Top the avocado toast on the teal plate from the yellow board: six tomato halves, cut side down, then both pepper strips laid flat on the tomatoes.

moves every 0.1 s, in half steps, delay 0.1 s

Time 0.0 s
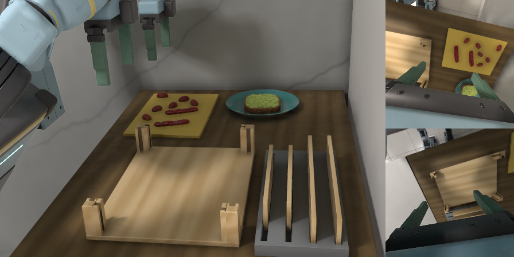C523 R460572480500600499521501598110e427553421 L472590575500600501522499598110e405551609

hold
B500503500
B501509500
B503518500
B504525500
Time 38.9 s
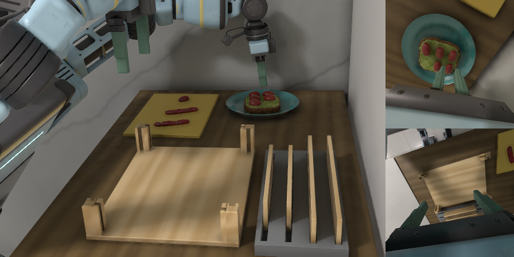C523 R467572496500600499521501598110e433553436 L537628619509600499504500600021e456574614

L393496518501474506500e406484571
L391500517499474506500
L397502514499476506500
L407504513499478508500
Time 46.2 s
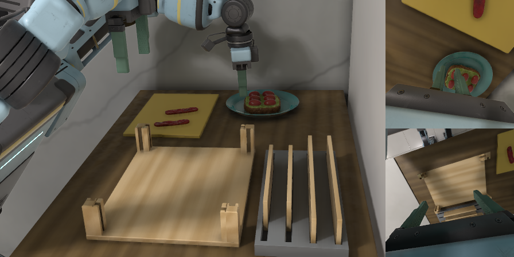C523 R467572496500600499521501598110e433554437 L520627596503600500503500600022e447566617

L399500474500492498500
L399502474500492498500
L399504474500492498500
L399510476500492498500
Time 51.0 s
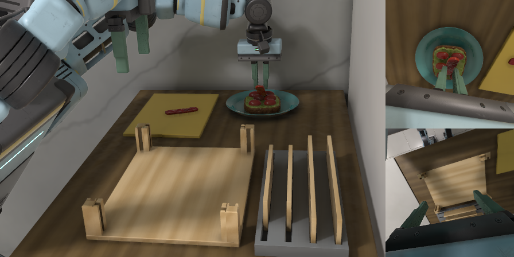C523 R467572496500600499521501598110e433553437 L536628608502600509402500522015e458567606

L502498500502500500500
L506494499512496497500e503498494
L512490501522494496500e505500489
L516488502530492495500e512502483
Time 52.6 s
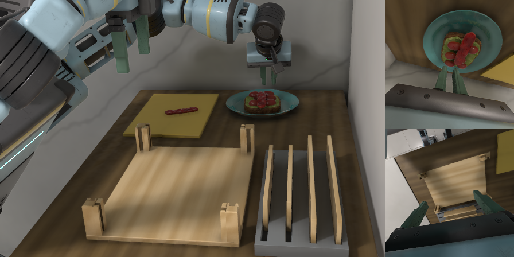C523 R467572496500600499521501598110e433553436 L542624611505586551401500510014e464570599

L491510495480500502500e493516529
L487514493468502503500e490518537
L485516487460504506500e486520540
L485516485458504506500
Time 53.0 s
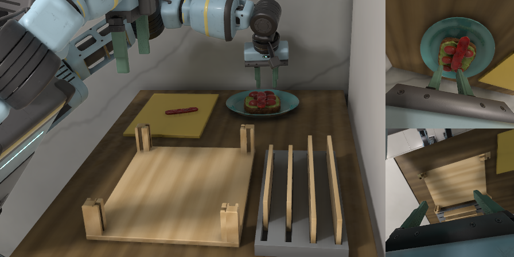C523 R467572496500600499521501598110e433554436 L539627610504594535401500511032e462573604

L485516485460502504500
L489512489470502503500
L491506493480502502500
L496502496490500501500
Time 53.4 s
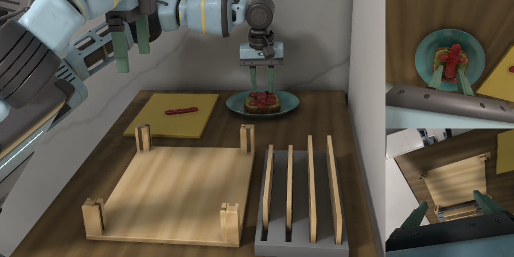C523 R467572496500600499521501598110e433553436 L537630607501600510401500513032e460577611

hold
hold
L500512502
L500520502
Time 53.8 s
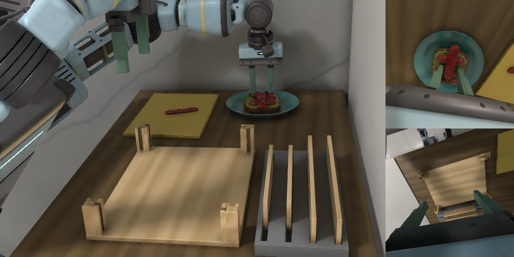C523 R467572496500600499521501598110e433553436 L536630606501600507401500513032e459577612

L500520502
L500512500
L500506500
hold
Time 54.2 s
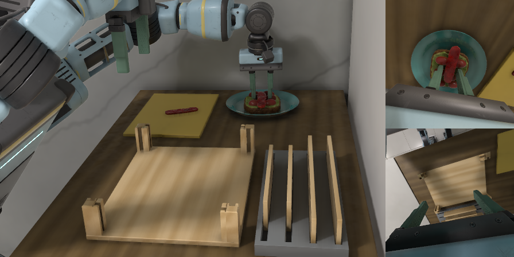C523 R467572496500600499521501598110e433553436 L536634607501600507401500513032e459579613

hold
hold
L500500500500500500497
L500500500500500500496
hold
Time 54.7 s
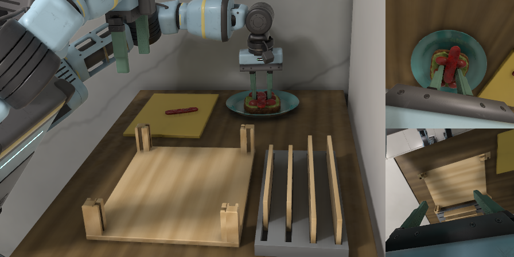C523 R467572496500600499521501598110e433553436 L536634607501600507401500513028e459579613

L500500500500500500497
hold
L500500500500500500497
hold
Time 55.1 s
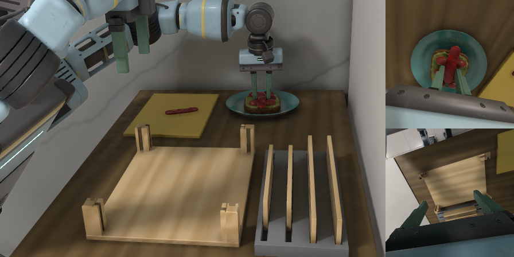C523 R467572496500600499521501598110e433553436 L536634607501600507401500513022e459579613

L500500500500500500497
hold
hold
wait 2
L500494500
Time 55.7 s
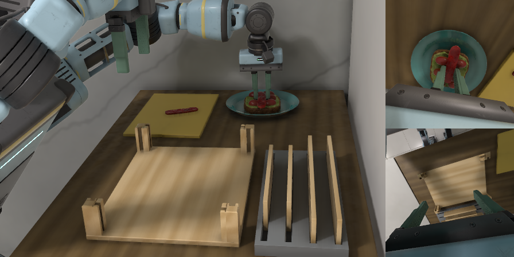C523 R467572496500600499521501598110e433553436 L536634607501600507401500513020e459579613

L500484500
L505478506498498500500
L513480515496496500500
L520490522492496501500
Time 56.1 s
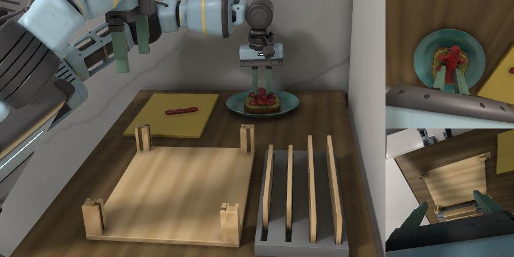C523 R466572496500600499521501598110e433553436 L537630608501600506401500512020e460578612

L525498526492496501500
L520502524494498501500
L513504515496498500500
L507504509
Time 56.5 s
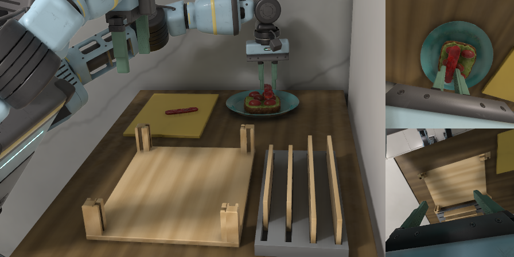C523 R467572496500600499521501598110e433553436 L541630613500600501400500510020e464581607

L504502504
hold
hold
hold
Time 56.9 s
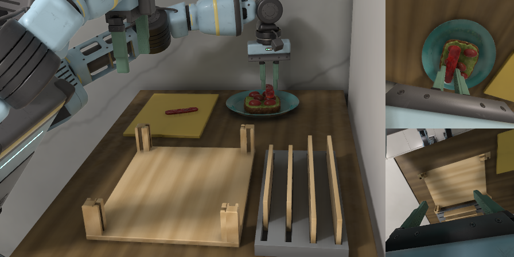C523 R467572496500600499521501598110e433553436 L542630613500600500400500509020e466582605

L500510502
L500518502
L500518500
L500510500
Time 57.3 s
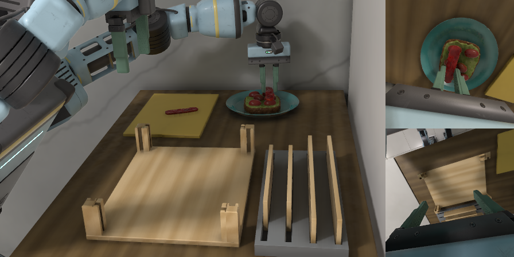C523 R467572496500600499521501598110e433553436 L542633614500600500400500509020e466583606

L500504500
hold
hold
L500500500500500500508
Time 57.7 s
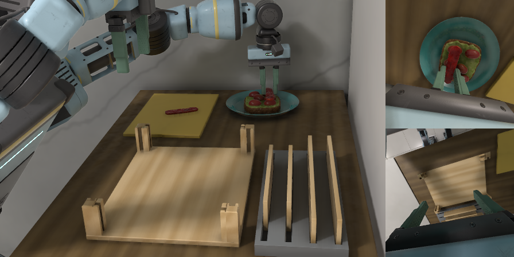C523 R467572496500600499521501598110e433553436 L542634614500600500400500509020e466583606

hold
hold
hold
L500488500
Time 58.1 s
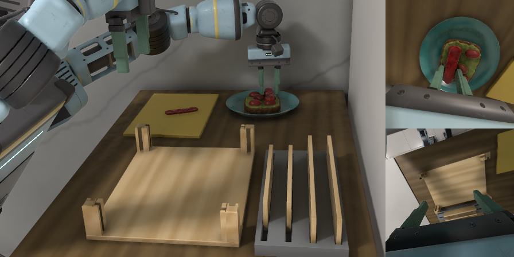C523 R467572496500600499521501598110e433553436 L542634614500600500400500509028e466583606

L500468500
L486464497500508500500
L463480494500522500500
L443494495500534500500
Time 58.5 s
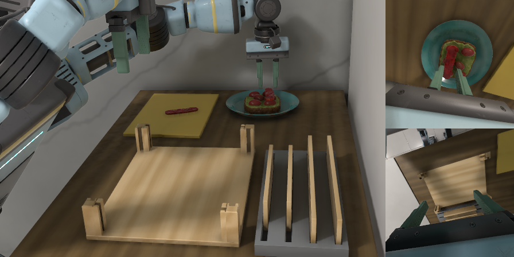C523 R467572496500600499521501598110e433553436 L540628613500600500401500514028e465581606

L427498491500544500500
L416498486500552500500
L406500485500558502500
L396500484500564502500
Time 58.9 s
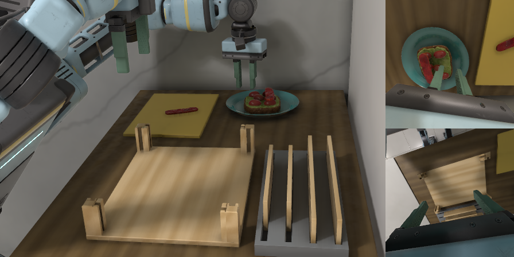C523 R467572496500600499521501598110e433553436 L523628611501600501412500547028e450578623

L388500485500568502500
L386502485500568502500
L388512485500568502500
L390524485500568502500
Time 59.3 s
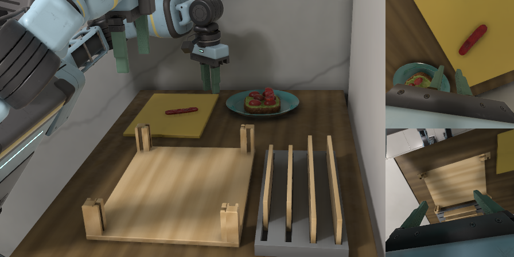C523 R467572496500600499521501598110e433553436 L499628607501600501446500584028e433587637

L408530487500556502500
L433530490500540502500
L461520496500524504500
L486508499
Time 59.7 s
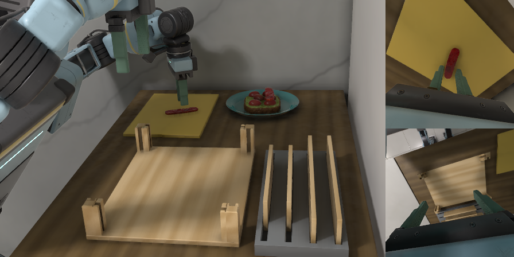C523 R467572496500600499521501598110e433553436 L482634604501600500481500598028e422604644

hold
hold
L500516500500500500504
L502528502
